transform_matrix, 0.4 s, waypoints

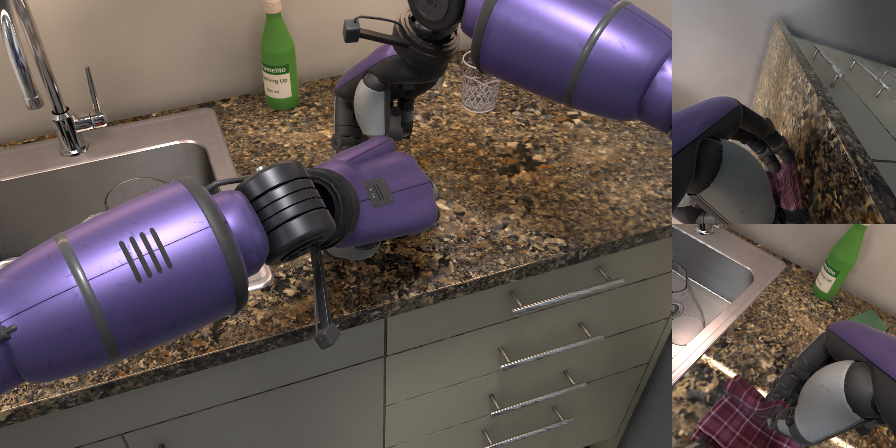R 928 16 45, -33 20 -92, 93 20 -29, 0, tips 26 68 218, 42 91 220, 12 91 221, -18 75 98, -39 74 89. L 823 28 29, 61 5 -79, -21 97 -10, 74, tips 25 -32 218, 42 -132 219, 11 -132 219, -17 -70 116, -38 -69 104. Camera 113 202 713, 73 -13 -67, -21 -98 -4
right matrix: -0.128 0.934 -0.333 0.928 0.959 0.202 0.198 0.016 0.253 -0.294 -0.922 0.045; gripper: 0.000; thumb: 0.026 0.068 0.218; index: 0.042 0.091 0.220; middle: 0.012 0.091 0.221; ring: -0.018 0.075 0.098; little: -0.039 0.074 0.089
left matrix: -0.762 -0.209 0.613 0.823 -0.224 0.973 0.053 0.028 -0.607 -0.097 -0.789 0.029; gripper: 0.074; thumb: 0.025 -0.032 0.218; index: 0.042 -0.132 0.219; middle: 0.011 -0.132 0.219; ring: -0.017 -0.070 0.116; little: -0.038 -0.069 0.104

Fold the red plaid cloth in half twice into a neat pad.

right matrix: -0.192 0.912 -0.362 0.926 0.940 0.277 0.198 0.023 0.280 -0.302 -0.911 0.044; thumb: 0.028 0.089 0.211; index: 0.039 0.080 0.216; middle: 0.010 0.079 0.214; ring: -0.017 0.075 0.097; little: -0.038 0.073 0.089
left matrix: -0.764 -0.210 0.610 0.823 -0.230 0.972 0.046 0.027 -0.603 -0.105 -0.791 0.024; thumb: 0.032 -0.032 0.218; index: 0.042 -0.133 0.219; ring: -0.017 -0.070 0.115; little: -0.037 -0.069 0.104
